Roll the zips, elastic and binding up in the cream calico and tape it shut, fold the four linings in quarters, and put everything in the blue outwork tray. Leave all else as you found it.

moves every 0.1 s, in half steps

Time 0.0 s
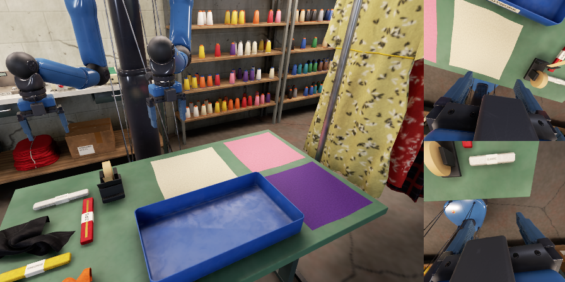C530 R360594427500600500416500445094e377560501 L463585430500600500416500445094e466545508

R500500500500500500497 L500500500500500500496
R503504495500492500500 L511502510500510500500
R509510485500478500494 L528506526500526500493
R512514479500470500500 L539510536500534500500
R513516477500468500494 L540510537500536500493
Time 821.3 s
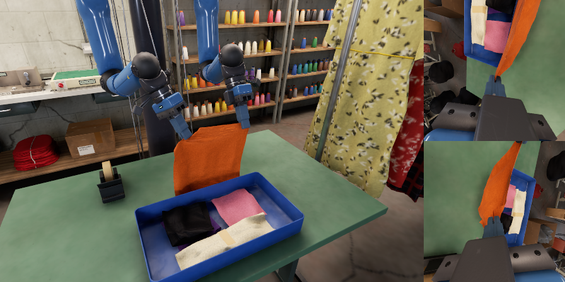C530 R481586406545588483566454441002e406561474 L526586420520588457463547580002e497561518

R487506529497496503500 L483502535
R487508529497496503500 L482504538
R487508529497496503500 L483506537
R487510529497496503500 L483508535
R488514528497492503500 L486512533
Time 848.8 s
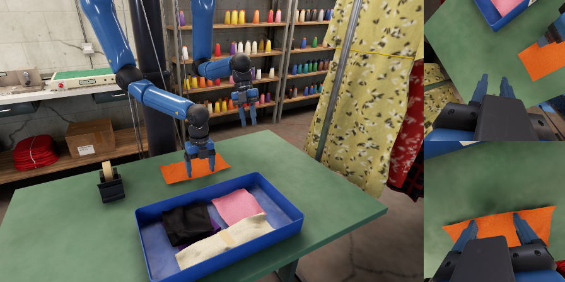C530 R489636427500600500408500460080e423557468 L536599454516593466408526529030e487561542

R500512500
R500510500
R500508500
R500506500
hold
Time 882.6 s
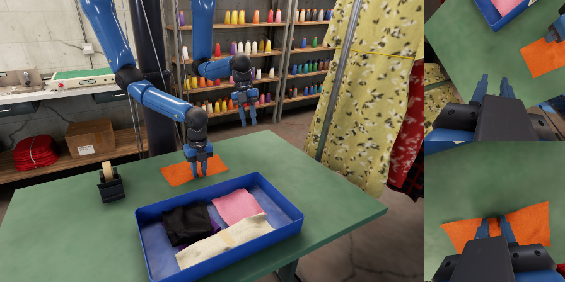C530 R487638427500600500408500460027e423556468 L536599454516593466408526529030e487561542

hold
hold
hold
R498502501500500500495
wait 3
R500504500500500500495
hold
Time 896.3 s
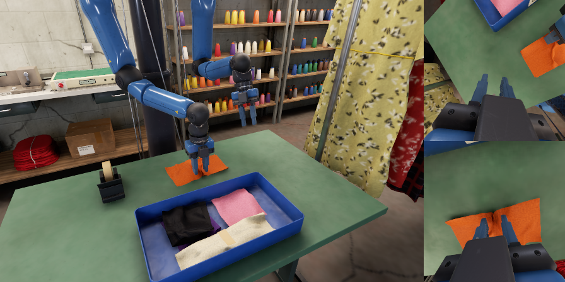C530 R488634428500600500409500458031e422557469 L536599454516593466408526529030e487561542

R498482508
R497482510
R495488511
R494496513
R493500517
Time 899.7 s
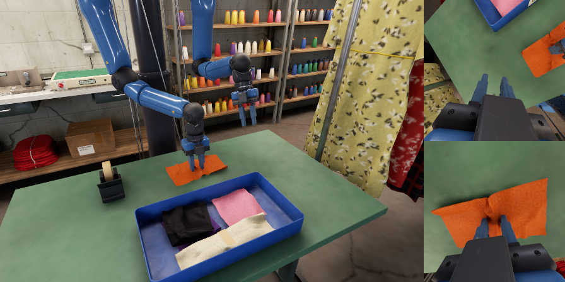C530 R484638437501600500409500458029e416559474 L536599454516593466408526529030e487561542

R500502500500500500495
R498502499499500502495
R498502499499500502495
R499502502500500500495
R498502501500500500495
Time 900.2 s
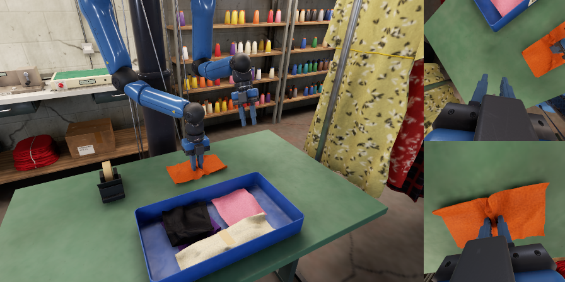C530 R485638437500600499409500458017e416559474 L536599454516593466408526529030e487561542

R498502499500500500495
R498502499500500500495
R500502500500500500496
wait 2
R500502500500500500497
hold
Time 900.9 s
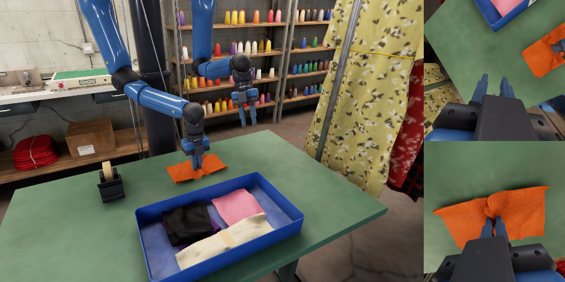C530 R484638437501600499409500458010e416559474 L536599454516593466408526529030e487561542

hold
R500492500
R500482500
R500478500500500500497
R500478500
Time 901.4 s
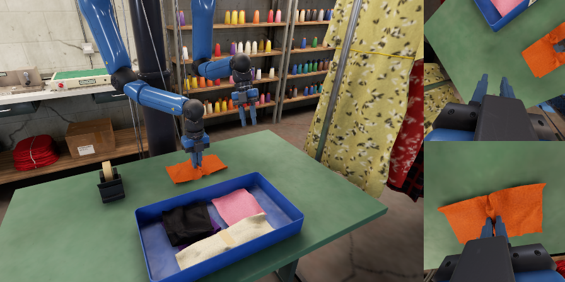C530 R484634437501600499409500458010e415560475 L536599454516593466408526529030e487561542

R500476500
R500476500
R499478502
R500478500
R500478500
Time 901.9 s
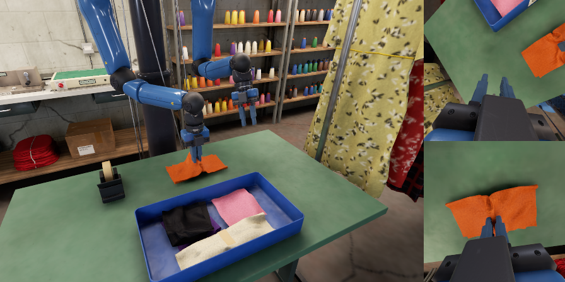C530 R484628437501600499409500458010e414560475 L536599454516593466408526529030e487561542

R498480499
R498488499
R500496500
hold
hold
hold
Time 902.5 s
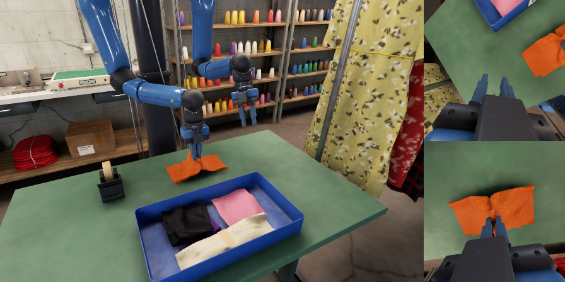C530 R484626437501600499409500458010e414560475 L536599454516593466408526529030e487561542

R500506500
R500514500
R500516500
R500516500
R500516500
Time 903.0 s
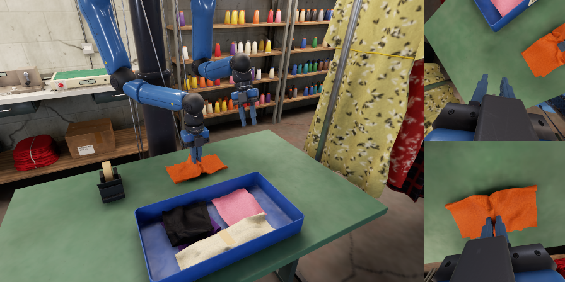C530 R484630437500600500409500458010e414560475 L536599454516593466408526529030e487561542

R500516500
R500514500
R499514502
R500514500
R500516500
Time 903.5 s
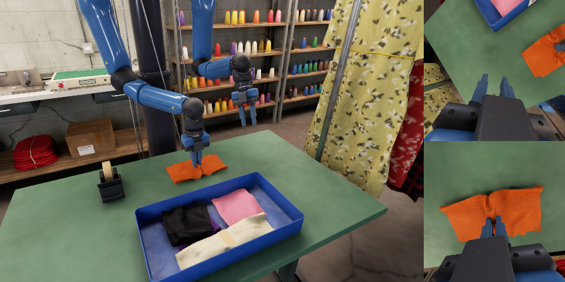C530 R484634437500600500409500458010e415560475 L536599454516593466408526529030e487561542

R500516500
R500514500
R500508500
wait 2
R500500500500500500504
hold
R500498500500500500512
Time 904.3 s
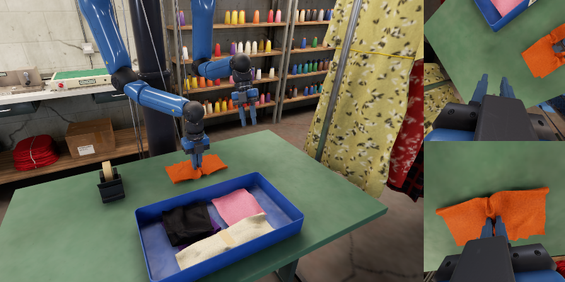C530 R484637437500600500409500458010e416559474 L536599454516593466408526529030e487561542

hold
R500498500
hold
R500498500500500500510
hold
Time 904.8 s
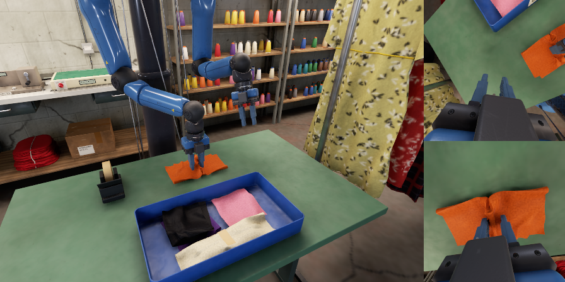C530 R484636437500600500409500458032e415559474 L536599454516593466408526529030e487561542

R501496498
R501490496
R501484496
R502482494
R505482491
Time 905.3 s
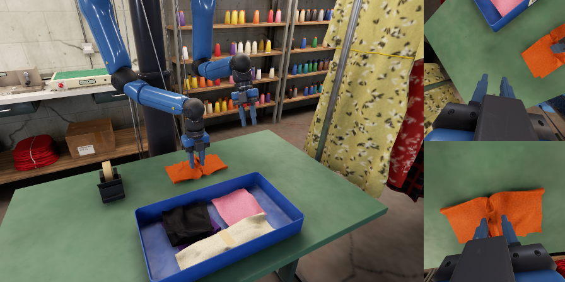C530 R485633436500600500409500458032e415559474 L536599454516593466408526529030e487561542

R508488486
R507496483
R508500480
R511500476
R511500478
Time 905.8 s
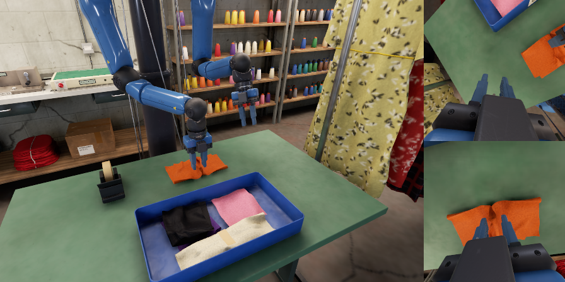C530 R487632431500600500409500458032e419558471 L536599454516593466408526529030e487561542

R510500482
R508502488
R504508493
R502514494
R501518496
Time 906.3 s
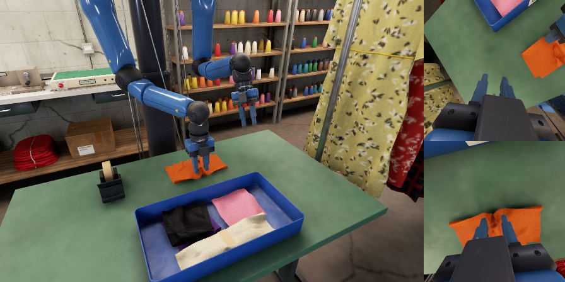C530 R489634428500600500409500458032e422557469 L536599454516593466408526529030e487561542

hold
hold
R499500502
hold
hold
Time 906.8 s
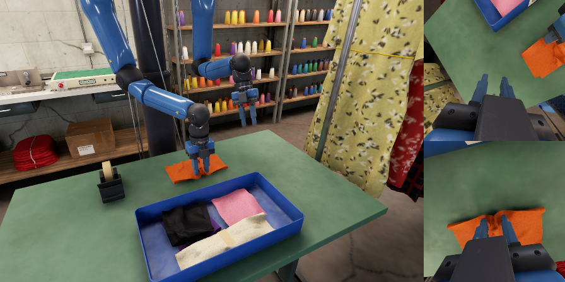C530 R489635428500600500409500458032e423557468 L536599454516593466408526529030e487561542

R500500500
R501504498
R501508498
R502512499
R502510499
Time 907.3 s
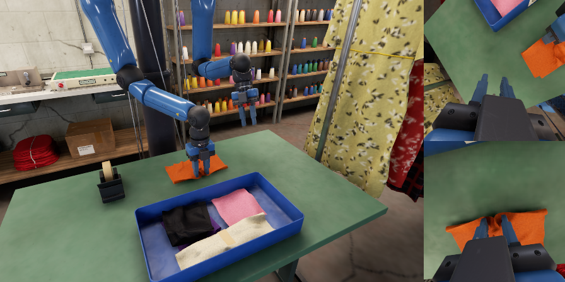C530 R489638427500600500409500458032e424556468 L536599454516593466408526529030e487561542

R500508500
R501504498
hold
R500504500
R500504500500500500495
hold
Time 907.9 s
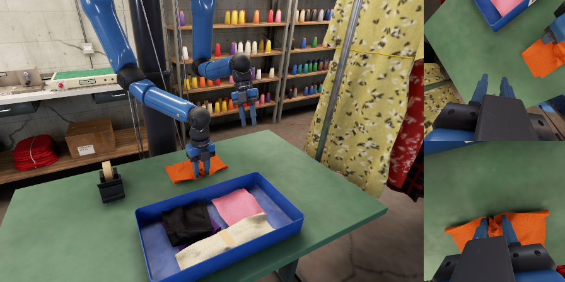C530 R489638427500600499409500458032e424556467 L536599454516593466408526529030e487561542

hold
R500502500500500500495
hold
R500504500500500500495
hold
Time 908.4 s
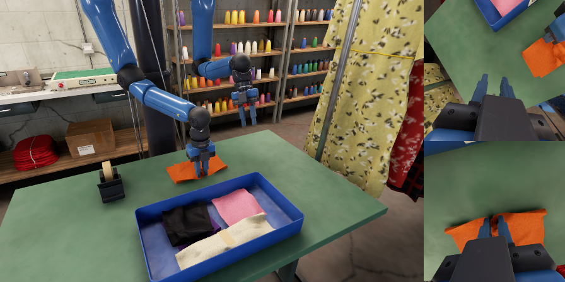C530 R489638427500600499409500458019e424556467 L536599454516593466408526529030e487561542

R500502500500500500495
hold
R499504502500500500496
hold
R499504502500500500497
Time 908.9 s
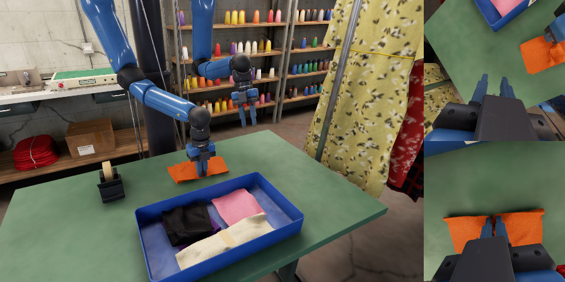C530 R490638427500600499409500458010e424556467 L536599454516593466408526529030e487561542

hold
R498506501502500501497
hold
hold
R498506501500500500500
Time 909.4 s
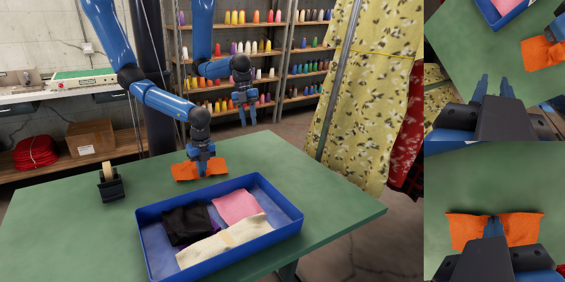C530 R490638427500600500409500458003e425556467 L536599454516593466408526529030e487561542

hold
hold
R498496501
R497486503
R499478504
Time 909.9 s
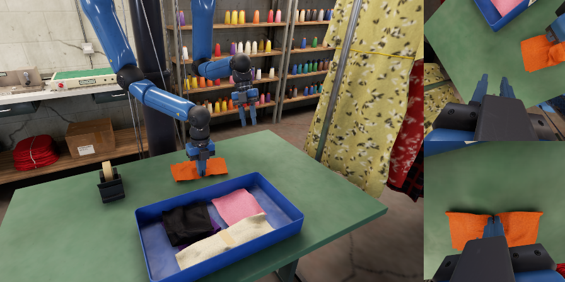C530 R489636427500600500409500458003e424556468 L536599454516593466408526529030e487561542

R499476504
R499476504
R499476504
R498478501
R499480502
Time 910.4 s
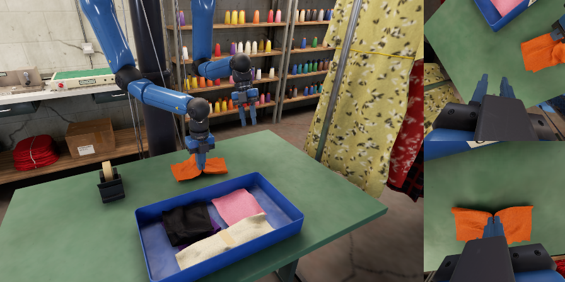C530 R489630428500600499409500458003e422557469 L536599454516593466408526529030e487561542

R499486502
hold
hold
hold
R498480501498500499500
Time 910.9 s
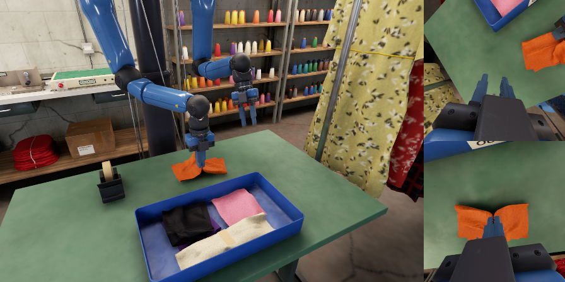C530 R489628428500600499409500458003e421557470 L536599454516593466408526529030e487561542

R496460505497500497500
R494452507497500497500
R494452505496500499500
R495456503496500499500
R493458502496500499500
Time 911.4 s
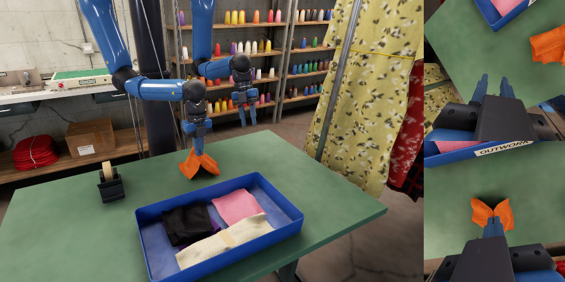C530 R487615430502600496409500458003e417559472 L536599454516593466408526529030e487561542

R494456500496500499500
R496456501496500499500
R496458501497504497500
R494456498497508495500
R494454498499508496500
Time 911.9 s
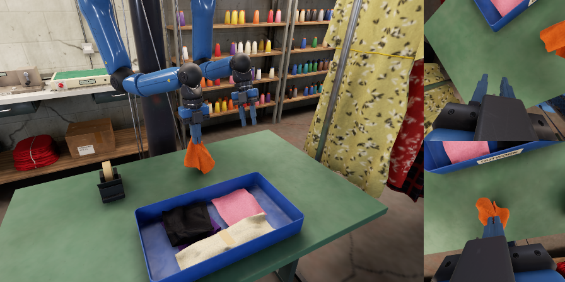C530 R486603429505600492408502461003e415559474 L536599454516593466408526529030e487561542

R494454498499508496500 L498500499499502502500
R495454496500510494500 L497500497496508505500
R495456496500510494500 L497498497493516510503
R492460498499510496500 L495498496492518514500
R492466498499510496500 L493498496493518515504
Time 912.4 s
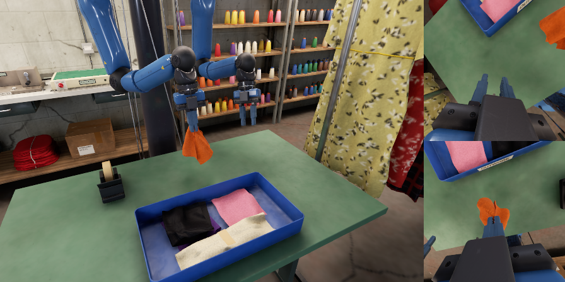C530 R484591429510599491405507470003e414560474 L535599453504592460410520538032e487561541

R493472496499508496500 L491498495493520515500
R493478496500510494500 L492496493492520514500
R495484496502520492500 L492496493492518514500
R492488498506528493500 L490496493493518515500
R492490498510532495500 L490494493493520515500
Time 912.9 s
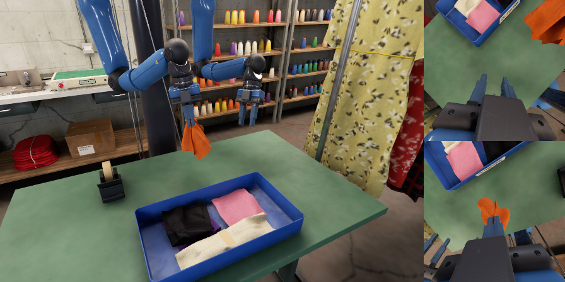C530 R482586428514599492402513488003e413560474 L532598451483588455416511554034e488562536

R494490498510532495500 L490494493492520514504
R495490496510532495500 L490494493492518514500
R492490498509532492500 L488492490493518515505
R492490498509532492500 L486492490493520515500
R492492498511532493500 L486492490492520514506
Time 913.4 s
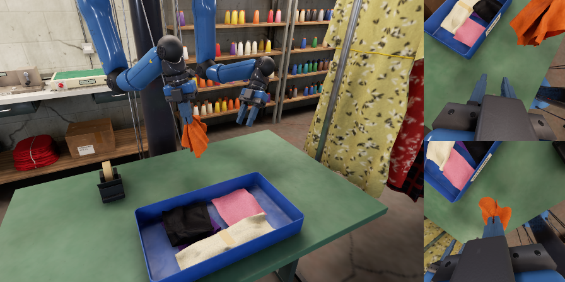C530 R480583427518598496404519520003e412560473 L529596449463581454427505568034e493562531

R493492496511532493500 L488494490492518514500
R493492496508532494500 L489492488493518515507
R495494496508532494500 L486492490493518515500
R495494496509532492500 L486490490492520514500
R493494496509532492500 L486490490492520514500
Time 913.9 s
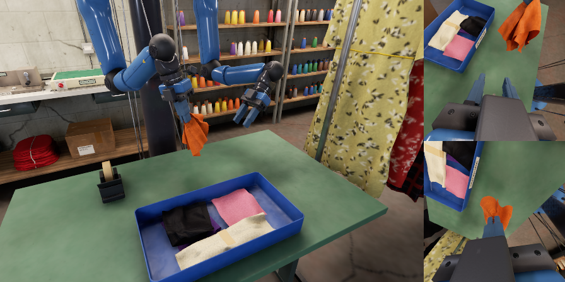C530 R479581426524597498416522550003e410560473 L525594446444571457440501580041e499562526

R491494495510532495500 L485490487493518515503
R491494495510532495500 L485490487493518515500
R493496496509532492500 L485490487492520514500
R493496496509532492500 L487490488492520514500
R493496494510532495500 L486490490494516513500
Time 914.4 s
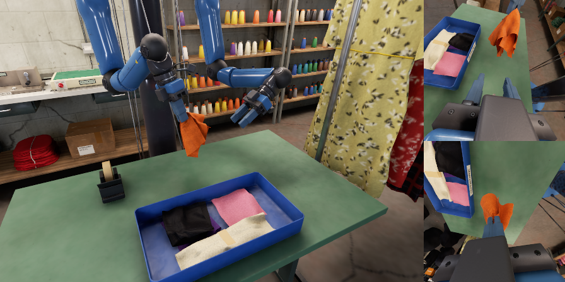C530 R476580424530595498437521575003e407561474 L521591442428559464455500589044e505561519

R492496493510532495500 L491494495496510507500
R492498493509532492500
R493498496509532492500 L500498500
R493498496508530494500
R495498496505518497500
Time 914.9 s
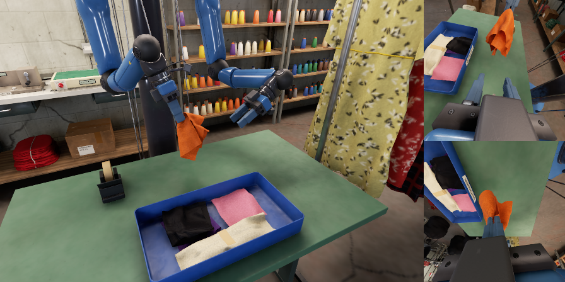C530 R474580423535594497462517591003e405561476 L521591442426557465458500591044e507560518

R499500498501506498500
hold
R500500500500500500500
hold
hold
